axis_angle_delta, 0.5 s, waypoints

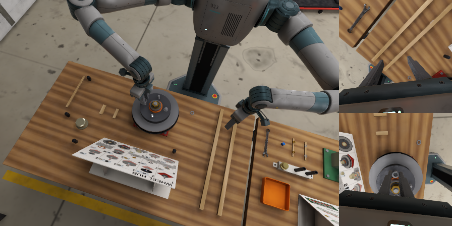R 528 -258 171, 0 0 -100, -98 18 0, 23. L 506 199 178, 0 0 -100, 80 -60 0, 80. Base. Camera 932 -59 1044, -39 -6 -92, -29 95 6

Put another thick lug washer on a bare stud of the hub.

right position: 0.1 0.2 0.0; rotation: -0.98 0.21 -0.01 0.1; gripper: 0.0
left position: 0.0 0.0 0.0
base: 0.0 0.0 0.0
